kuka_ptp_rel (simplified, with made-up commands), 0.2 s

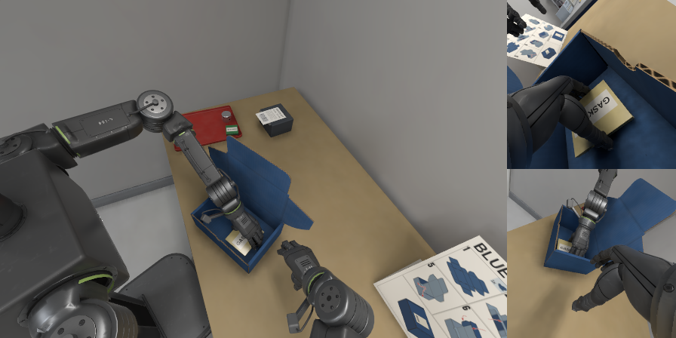R joints 88 90 -90 114 122 -61 -55, 402 -320 981, 2 7 -100, 35 94 7, 74, tips 13 -4 104, 18 83 106, 4 83 105, -11 83 102, -23 82 89. L joints 87 5 -115 95 71 -28 20, 403 -152 834, 1 -1 -100, -15 99 -1, 81, tips 13 13 102, 18 -85 106, 3 -82 104, -10 -82 102, -23 -80 90. Torso joints 704. Base. Camera 242 -348 1571, 40 42 -81, 75 -66 2

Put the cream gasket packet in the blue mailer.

R: GRIP(73.8)
L: PTP_REL {A1 0.00, A2 0.03, A3 0.01, A4 0.05, A5 -0.05, A6 -0.01, A7 0.05}
L: SET_thumb({thumb_x 0.0, thumb_y 4.5, thumb_z -2.2})
L: SET_index({index_x 0.0, index_y -2.1, index_z 0.0})
L: SET_middle({middle_x 0.1, middle_y -2.9, middle_z -0.1})
L: SET_ring({ring_x 0.0, ring_y -2.9, ring_z 0.0})
L: SET_little({little_x 0.0, little_y -1.1, little_z -0.9})
